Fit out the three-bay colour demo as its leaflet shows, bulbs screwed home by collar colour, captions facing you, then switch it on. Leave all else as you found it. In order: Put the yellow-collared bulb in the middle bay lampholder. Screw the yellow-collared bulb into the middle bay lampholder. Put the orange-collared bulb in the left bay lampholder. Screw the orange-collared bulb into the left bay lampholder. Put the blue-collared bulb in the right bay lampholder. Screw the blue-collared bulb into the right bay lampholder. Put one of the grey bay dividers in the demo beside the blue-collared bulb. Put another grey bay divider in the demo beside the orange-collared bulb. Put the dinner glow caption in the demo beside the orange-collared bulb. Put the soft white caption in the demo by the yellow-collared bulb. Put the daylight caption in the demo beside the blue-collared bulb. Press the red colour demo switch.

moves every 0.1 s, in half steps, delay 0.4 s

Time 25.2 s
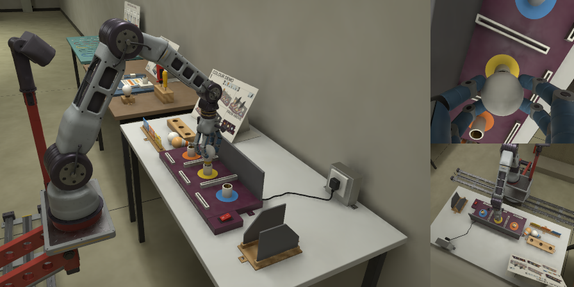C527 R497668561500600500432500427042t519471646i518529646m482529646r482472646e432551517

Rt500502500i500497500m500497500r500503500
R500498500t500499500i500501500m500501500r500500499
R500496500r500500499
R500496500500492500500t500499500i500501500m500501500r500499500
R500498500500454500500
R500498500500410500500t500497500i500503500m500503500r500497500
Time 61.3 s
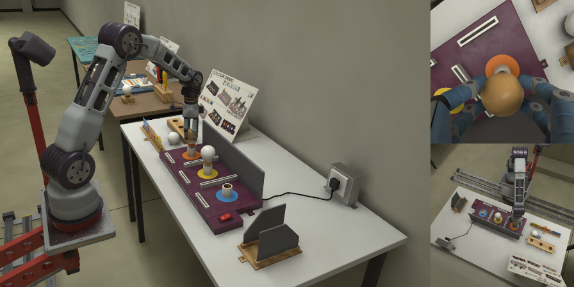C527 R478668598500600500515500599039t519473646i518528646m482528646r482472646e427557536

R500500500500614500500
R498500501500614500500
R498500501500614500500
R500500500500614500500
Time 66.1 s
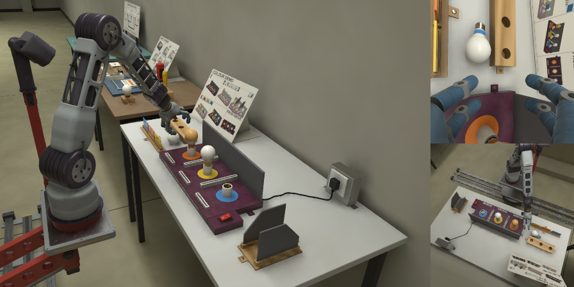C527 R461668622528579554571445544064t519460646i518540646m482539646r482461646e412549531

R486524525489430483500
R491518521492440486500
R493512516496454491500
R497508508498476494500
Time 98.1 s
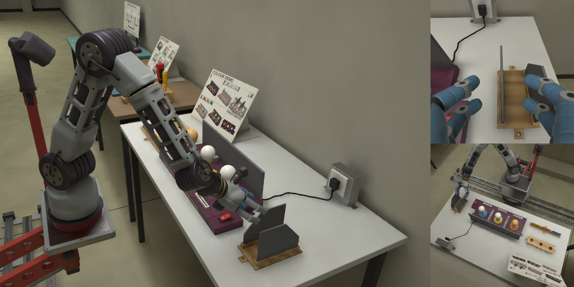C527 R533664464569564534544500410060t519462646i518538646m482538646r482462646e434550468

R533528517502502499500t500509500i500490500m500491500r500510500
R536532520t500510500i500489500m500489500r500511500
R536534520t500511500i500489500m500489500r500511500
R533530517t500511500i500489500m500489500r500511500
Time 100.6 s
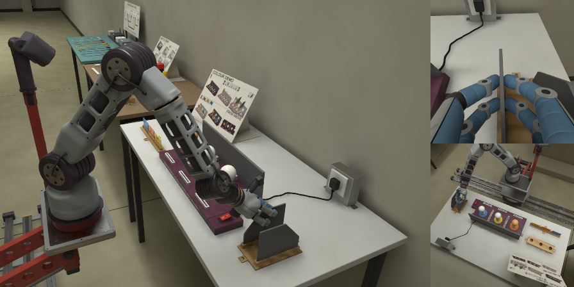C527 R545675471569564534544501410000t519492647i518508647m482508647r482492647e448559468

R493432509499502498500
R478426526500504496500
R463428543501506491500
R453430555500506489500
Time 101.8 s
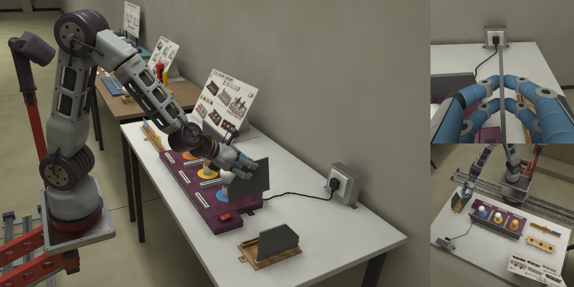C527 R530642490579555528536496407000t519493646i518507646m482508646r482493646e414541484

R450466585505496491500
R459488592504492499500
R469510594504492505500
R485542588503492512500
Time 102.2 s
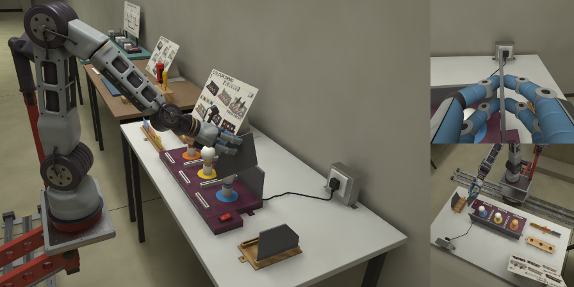C527 R518629504584547527534493406000t519493646i518507646m482508646r482493646e394538488

R497564579500492517500
R507578572497494520500
R509580565497494519500
R509588555498494516500
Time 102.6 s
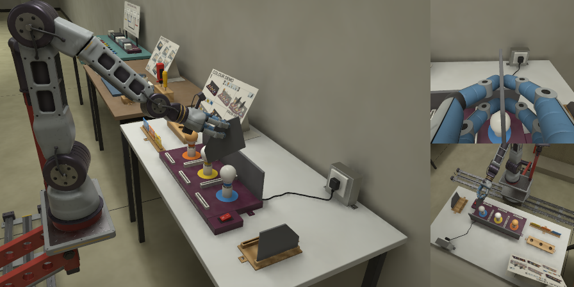C527 R509626523584544532538495408000t519493646i518507646m482508646r482493646e385537488

R505592539498496512500
R502580521
R500562506
R500534500
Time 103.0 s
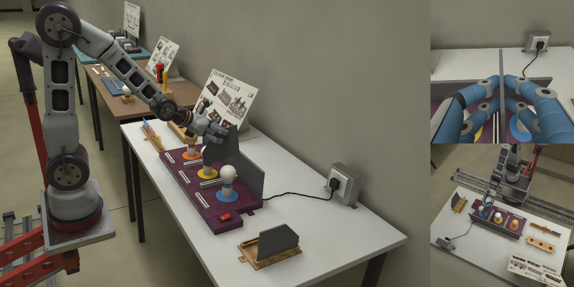C527 R510641539576555535542499409000t519493646i518507646m482508646r482493646e401538493

hold
hold
hold
R499508496501502502500
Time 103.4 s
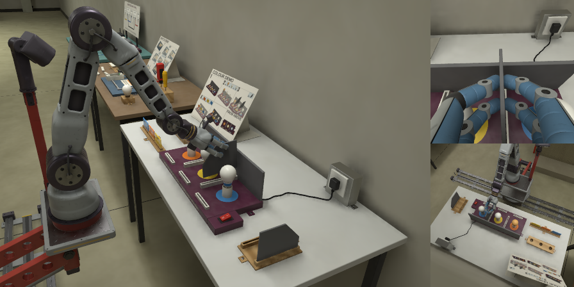C527 R510658544572559535544500410000t519493646i518507646m482508646r482493646e417542501

R498518494499504503500
R499518496
R497514499
R492510497
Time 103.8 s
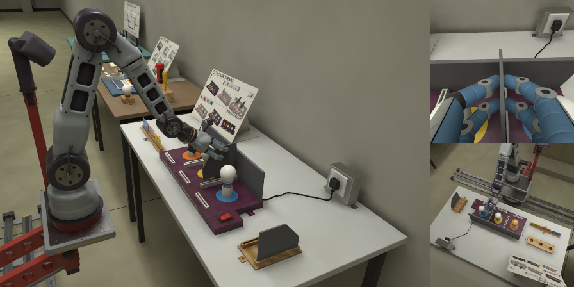C527 R510660544572559535544500410000t519493646i518507646m482508646r482493646e418543502

R488506496
R492510497
R500520500500500504500
R505522502497500508500
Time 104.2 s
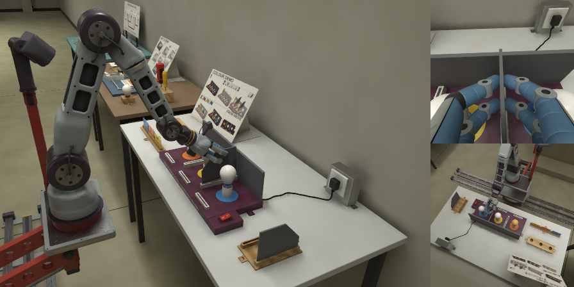C527 R509664543572560534542500409000t519493646i518507646m482508646r482493646e421544503

R509518505496500510500
R508514503497500508500
R503512501
R500506500
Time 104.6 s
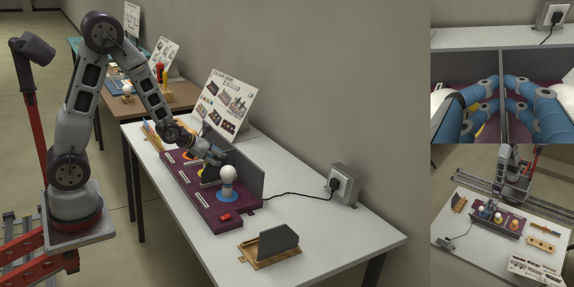C527 R509666543572561534542501409000t519492646i518507646m482508646r482493646e423544504

hold
hold
Rt500510495i500484492m500484492r500516492
R498502501t500499500i500499500m500499500r500501500
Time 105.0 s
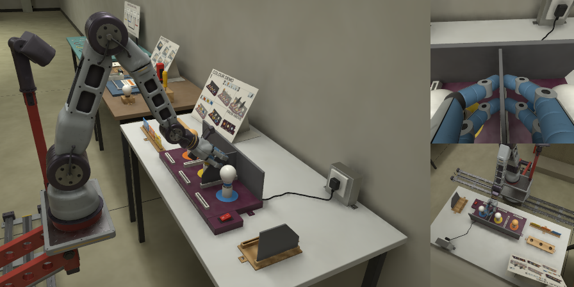C527 R510669544570564533542500409000t519492646i518507646m482508646r482493646e425545505

R498500501i500501500m500501500r500499500
hold
R500498500t500500499i500500499m500500499r500500499
Ri500500499m500500499r500500499
R500496500t500496500i500505500m500504500r500495500
R500496500t500491501i500510500m500508500r500490500
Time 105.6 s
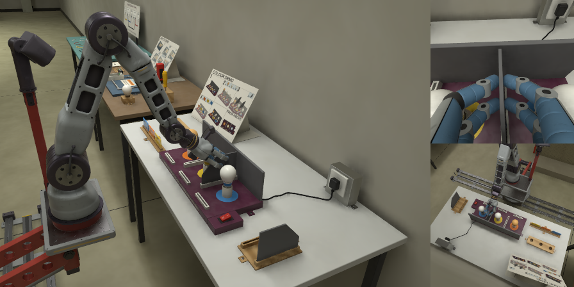C527 R510669544569564532542500409002t519490646i518509647m482509647r482491647e425545505

R500496500i500508500r500492500
R500496500t500497500i500504500m500504500r500496500
R497486499
R494472496t500501500
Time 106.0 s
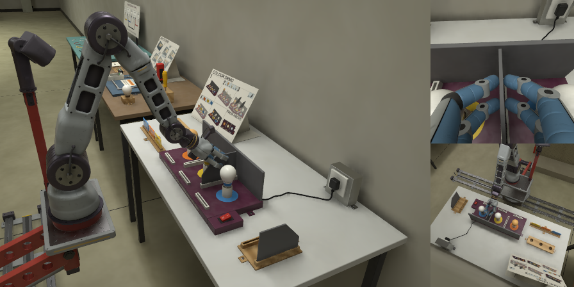C527 R510669544569565532542500409006t519489646i518510646m482511646r482490646e425545505

R491450495
R493430492
R505418485497502499500
R522416478496504495500
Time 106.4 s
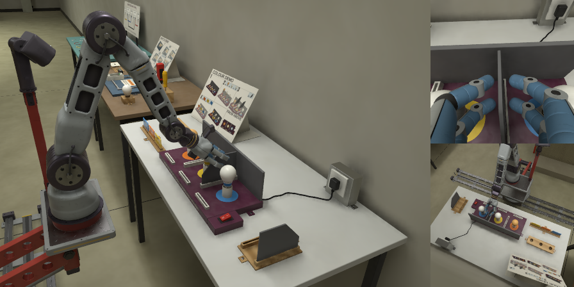C527 R510667544569564532542500409019t519482646i518518646m482517646r482482646e423545504

R536416471495504493500
R546416464493504492500
R554418461491504493500
R553420460491506495500
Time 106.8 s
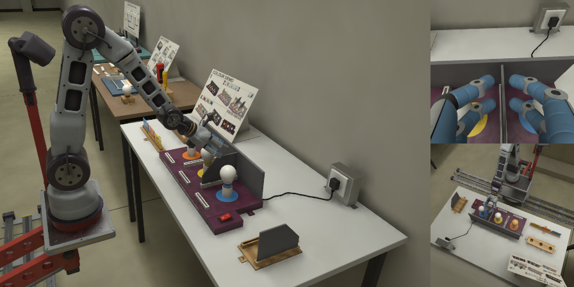C527 R509653542570564532542500409019t519482646i518518646m482517646r482482646e410540498

R555426450488506498500
R555434439486506501500
R555446428485506506500
R554456420482506509500
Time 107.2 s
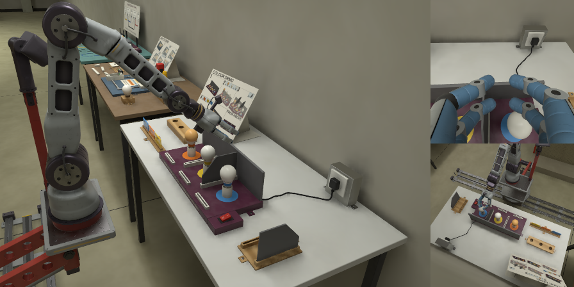C527 R518635535574562527539493408019t519482646i518518646m482517646r482482646e402538493

R554470414480506514500
R552482408480506521500
R548492405484506524500
R544502405484504526500
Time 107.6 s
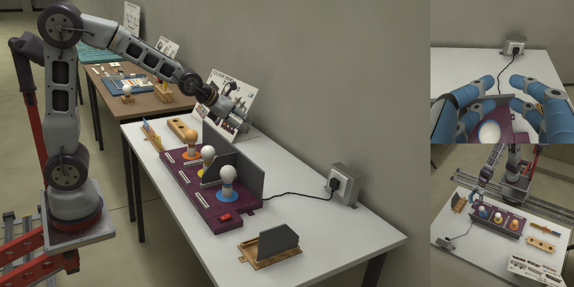C527 R530621523574565518535485408019t519482646i518518646m482517646r482482646e401538492

R538514405485504527500
R536524406488504529500
R530534408491502532500
R525546411492500533500
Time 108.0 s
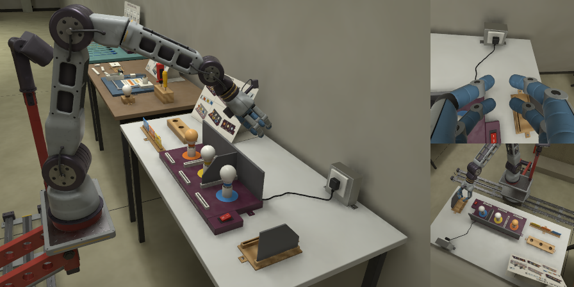C527 R541617503564577506535478409019t519482646i518518646m482517646r482482646e411540491

R516558416496500532500
R509566421497500531500
R503574428499502530500
R499580434501502530500
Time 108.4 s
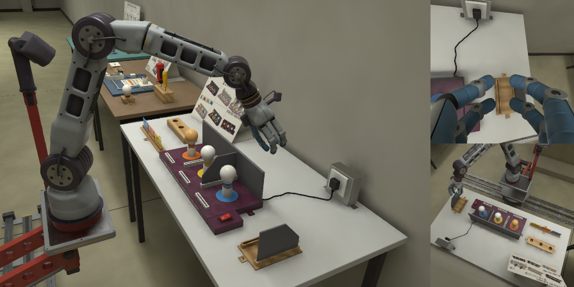C527 R548622482546589498538478410019t519482646i518518646m482517646r482482646e427545487

R497582434503500529500
R496580437505500528500
R496568448504502522500
R497550460502502516500
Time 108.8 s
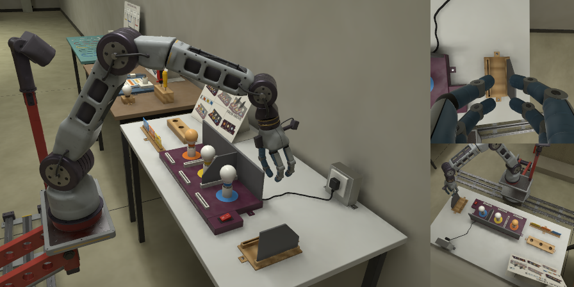C527 R550636465523597496543486411019t519482646i518518646m482517646r482482646e444553480

R498526479501500508500
hold
R500498500500500500500
R500500500
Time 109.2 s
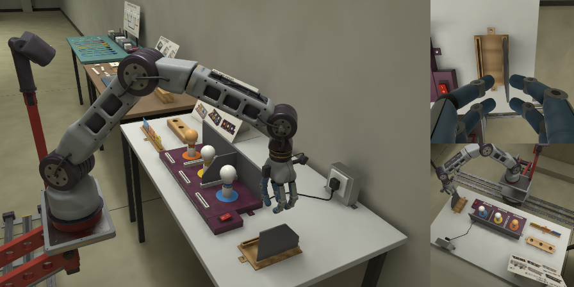C527 R548653452504600499544498410019t519482646i518518646m482517646r482482646e457564473

R500502500
R505514502
R510530503
R510544503
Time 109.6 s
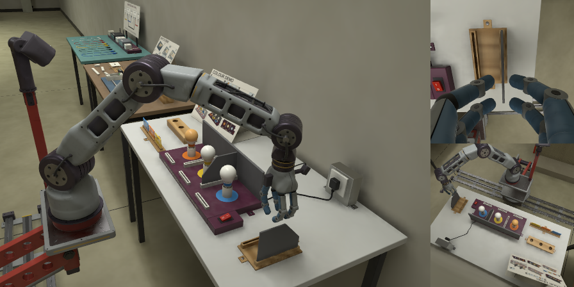C527 R548656449500600500544500410019t519482646i518518646m482517646r482482646e460567471

R510550503
R506552504
R503548501
R500536500
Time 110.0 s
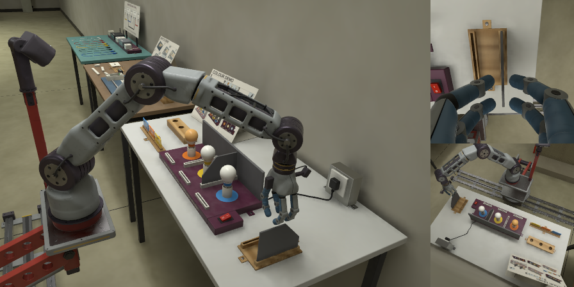C527 R549659450500600500544500410019t519482646i518518646m482517646r482482646e461568471

R500528500
R500516500
hold
hold
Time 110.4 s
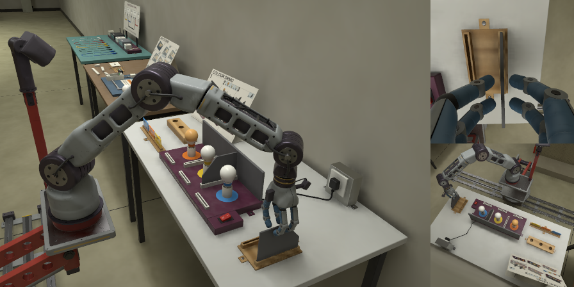C527 R550670450500600500544500410019t519482646i518518646m482517646r482482646e465572470

hold
Rt500503500i500497500m500497500r500503500
Rt500505500i500496500m500496500r500504500
Ri500496500m500496500r500504500
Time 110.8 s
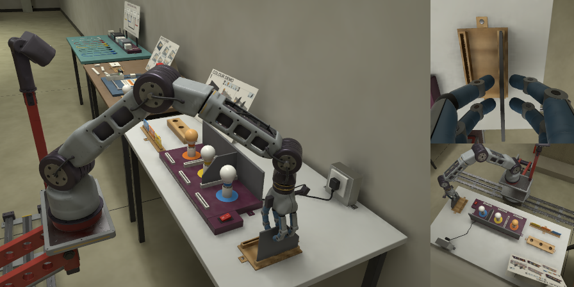C527 R550674450500600500544500410019t519482646i518518646m482517646r482482646e466573470

Rt500505500i500496500m500495500r500504500
Rt500504500i500496500m500496500r500504500
Rt500504500i500496500m500495500r500504500
Rt500505500i500496500m500495500r500505500
Ri500495500m500495500r500505500
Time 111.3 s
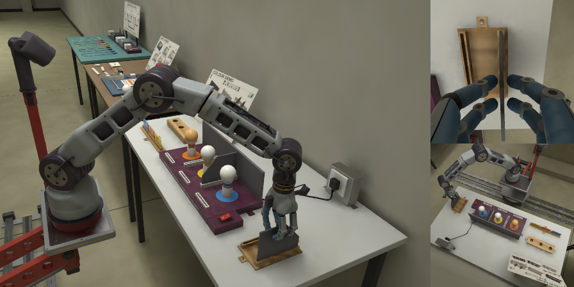C527 R550674450500600500544500410010t519487646i518514646m482514646r482486646e466573470

Rt500499500i500501500m500500499r500505500
Rt500508496i500488495m500488494r500511495
Rt500517491i500477487m500476487r500522487
Rt500523487i500469480m500467480r500529480
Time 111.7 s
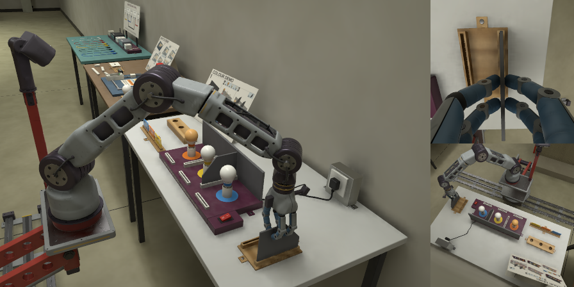C527 R550674450500600500544500410002t519492647i518510647m482510647r482491647e466573470

R500492500t500521488r500528482
R500476500i500470482m500469481
R500456500
R500440500
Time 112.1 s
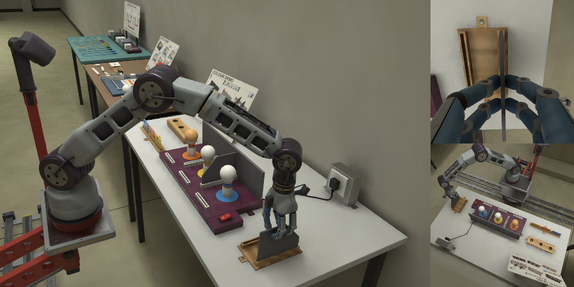C527 R550674450500600500544500410000t519493646i518509646m482508646r482493646e466573470

R494430507501498502500
R484424515501490502500
R471426529500480500500
R452428543499468498500
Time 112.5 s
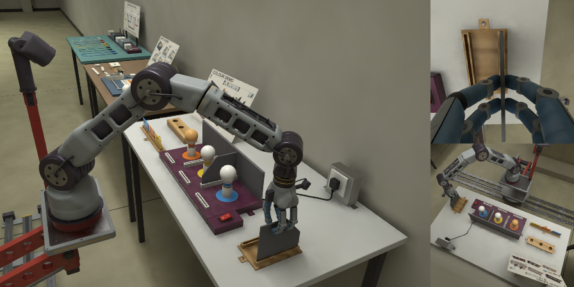C527 R550667450500600500544500410000t519494646i518508646m482508646r482493646e464572470

R442432553499460498500
R439434557499458498500
R438440561499456498500
R440442565499454496500
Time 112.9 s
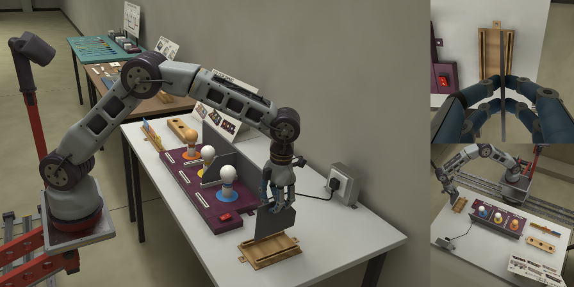C527 R546652455500600500553500415000t519494646i518508646m482508646r482493646e458565473

R442448571499450496500
R443452574499446498500
R446458580499442498500
R447464584497440497500
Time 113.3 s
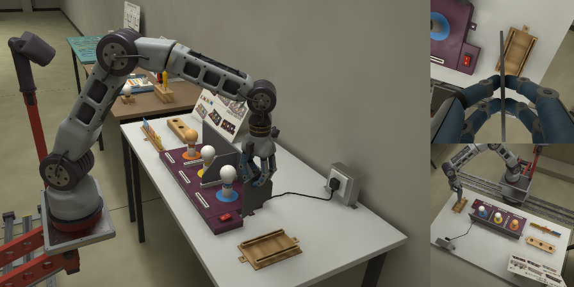C527 R532638467503600499577497437000t519494646i518508646m482508646r482493646e442552480

R449470587497438497500
R452474590497436497500
R455476591499434496500
R455480593499432496500
